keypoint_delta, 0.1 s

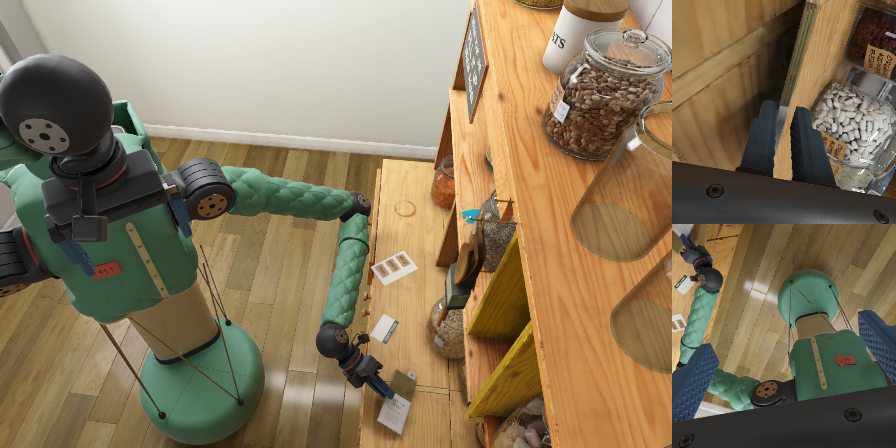R -248 458 338, 0 100 0, -87 0 -49, 110. L 138 1232 415, 71 52 -48, 48 -85 -21, 13. Camera 2125, 0 78 63, 100 0 0

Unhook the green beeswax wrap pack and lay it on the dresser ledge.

R500500500500500500500500500 L498495492504511513486528522
